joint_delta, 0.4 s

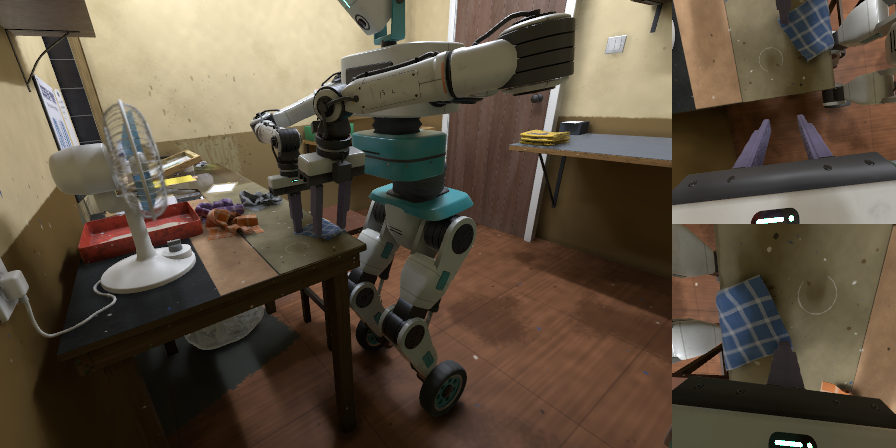R joints 67 29 -89 112 69 -89 -1, 358 -75 766, -1 0 -100, 100 -9 -1, 0. L joints 97 55 -103 119 95 -71 -28, 392 176 864, 0 -20 -98, -100 0 0, 50. Torso joints 321. Base. Camera 714 744 1134, -47 -79 -38, -84 53 -6

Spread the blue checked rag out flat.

R510484512405511512437500 L500499500498501500499500 B500500500
